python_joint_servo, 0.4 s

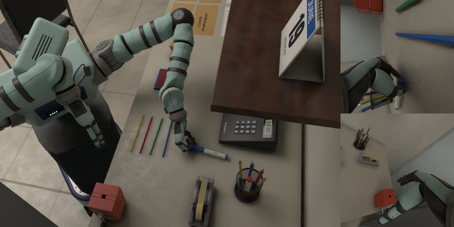R joints 152 42 -74 96 -125 121 -134, 465 46 289, 0 0 -100, 100 0 0, 81, tips 13 -10 103, 18 89 104, 3 90 105. L joints -46 114 54 130 46 -40 34, 538 326 12, 52 40 -75, -61 79 0, 10, tips 13 -23 103, 14 -55 104, 5 -36 62. Torso joints 84. Camera 1030 32 1053, -52 24 -82, 53 85 -9
right.servo_j([2.651, 0.730, -1.299, 1.674, -2.173, 2.109, -2.338])
right.gripper.move(0.081)
right.move_thumb(0.013, -0.010, 0.103)
right.move_index(0.018, 0.089, 0.104)
right.move_middle(0.003, 0.090, 0.105)
left.servo_j([-0.810, 1.983, 0.949, 2.261, 0.804, -0.705, 0.586])
left.gripper.move(0.010)
left.move_thumb(0.013, -0.023, 0.103)
left.move_index(0.014, -0.055, 0.104)
left.move_middle(0.005, -0.036, 0.062)
torso.move(0.084)

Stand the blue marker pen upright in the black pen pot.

left.gripper.move(0.013)
left.move_thumb(0.013, -0.023, 0.104)
left.move_index(0.013, -0.057, 0.105)
left.move_middle(0.005, -0.036, 0.063)
